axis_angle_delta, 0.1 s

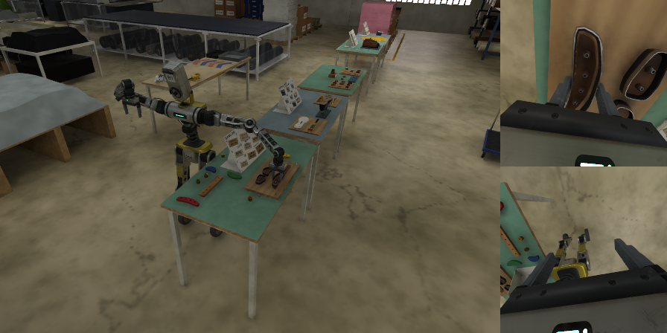R 347 -205 451, 0 0 -100, 0 -100 0, 110. L 76 769 58, 0 0 -100, 0 -100 0, 46. Base. Camera 1768 1380 1313, -75 -37 -54, -44 90 1

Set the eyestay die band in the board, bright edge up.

right position: 0.0 0.0 0.0
left position: -0.1 0.1 -1.5; rotation: 0.19 0.05 -0.98 0.4; gripper: 3.6
base: 0.0 0.0 0.0
